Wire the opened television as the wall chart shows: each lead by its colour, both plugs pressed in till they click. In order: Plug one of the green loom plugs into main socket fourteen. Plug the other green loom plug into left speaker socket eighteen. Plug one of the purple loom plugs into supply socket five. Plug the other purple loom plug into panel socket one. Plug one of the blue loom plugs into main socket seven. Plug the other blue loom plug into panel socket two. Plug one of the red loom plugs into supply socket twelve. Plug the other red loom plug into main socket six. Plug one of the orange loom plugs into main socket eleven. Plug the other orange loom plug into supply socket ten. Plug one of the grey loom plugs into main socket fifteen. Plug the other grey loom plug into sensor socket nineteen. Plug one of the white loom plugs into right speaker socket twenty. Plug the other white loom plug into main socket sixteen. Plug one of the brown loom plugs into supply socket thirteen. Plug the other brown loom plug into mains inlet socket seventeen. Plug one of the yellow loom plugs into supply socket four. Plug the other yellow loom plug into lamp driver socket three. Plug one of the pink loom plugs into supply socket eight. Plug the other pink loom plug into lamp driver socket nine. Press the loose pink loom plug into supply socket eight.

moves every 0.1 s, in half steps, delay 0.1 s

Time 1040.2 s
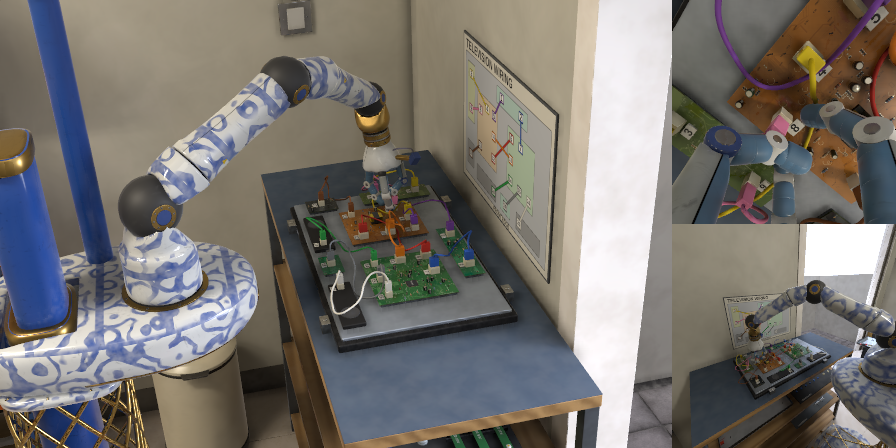C529 R511754720515599498410513459026t500515614i521512647m479512646e463657659

R501508499500500500500t500512496
R500508497504504501500
R500506497506506503500t500499504
R500506497504504501500t500493508
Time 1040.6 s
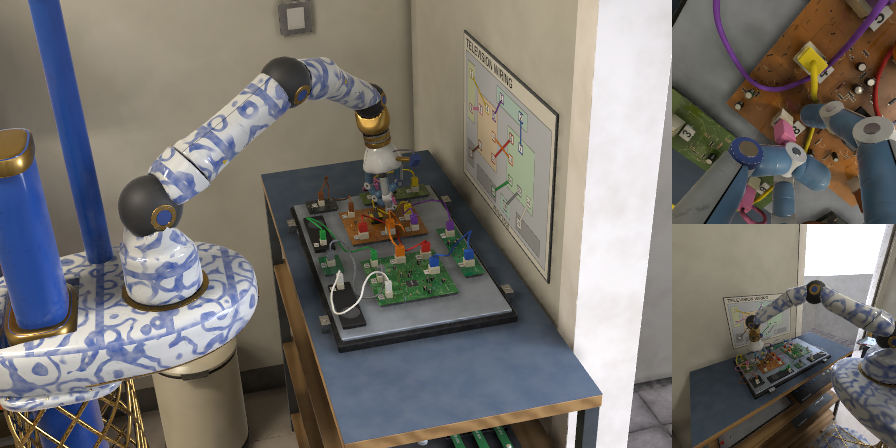C529 R511755719515599499409513460034t500526610i521511647m479512646e464657658

R501506499500500500500t500492509m500501501
R501508499496496499500t500489509
R503510500494494500500t500490505
R503510500499498501500t500490505
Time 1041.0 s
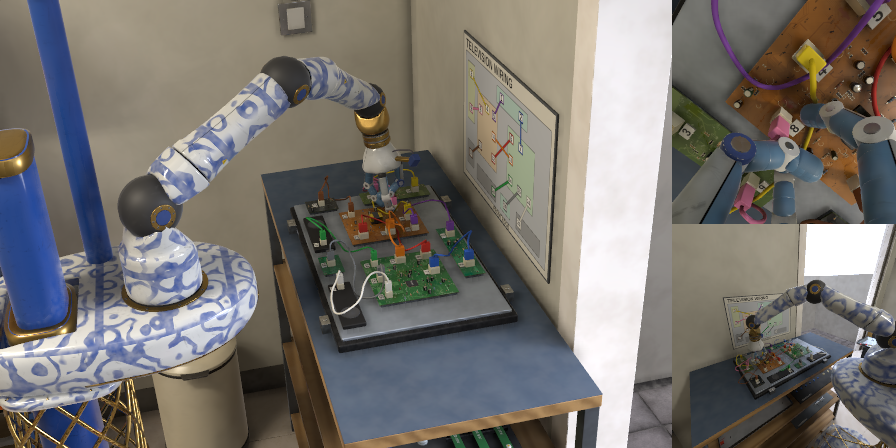C529 R511755719515599499410513459030t500520614i521512647m479512647e464656658

R504512498501502501500t500490504m500500499
Rt500490507m499500499
R504510498t500490510
R506508500500500500500t500493514
